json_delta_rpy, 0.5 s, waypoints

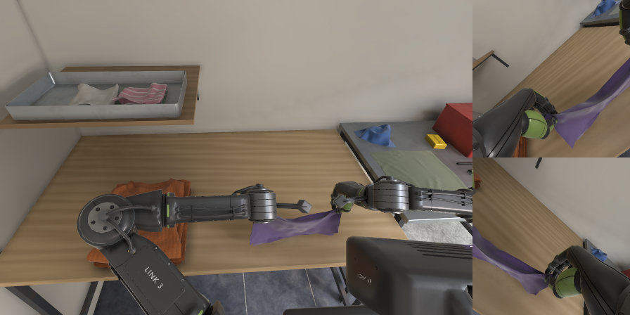R 418 -114 166, 6 0 -100, 99 8 6, 0, tips 16 44 122, 21 58 125, 3 56 124, -13 52 122, -28 53 110. L 409 129 164, 7 0 -100, -100 7 -7, 0, tips 17 -47 121, 23 -58 125, 5 -56 124, -13 -52 122, -28 -54 109. Base. Camera -49 228 777, 76 -5 -65, -5 -100 1

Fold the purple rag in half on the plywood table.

{"right": {"position": {"x": -4.8, "y": 0.7, "z": 12.7}, "rotation": {"roll": -0.5, "pitch": 3.7, "yaw": -0.5}, "thumb": {"thumb_x": 2.8, "thumb_y": 23.5, "thumb_z": -11.7}, "index": {"index_x": -1.4, "index_y": -18.7, "index_z": -6.8}, "middle": {"middle_x": 1.2, "middle_y": -7.6, "middle_z": -3.1}, "ring": {"ring_x": 0.0, "ring_y": -1.0, "ring_z": 0.0}, "little": {"little_x": 0.0, "little_y": -1.0, "little_z": 0.0}}, "left": {"position": {"x": -4.4, "y": -0.1, "z": 13.2}, "rotation": {"roll": 0.4, "pitch": 3.6, "yaw": 1.0}, "thumb": {"thumb_x": 1.7, "thumb_y": -20.4, "thumb_z": -10.8}, "index": {"index_x": -2.4, "index_y": 17.1, "index_z": -7.1}, "middle": {"middle_x": 0.3, "middle_y": 5.1, "middle_z": -2.2}, "ring": {"ring_x": 0.0, "ring_y": 0.1, "ring_z": 0.0}}}
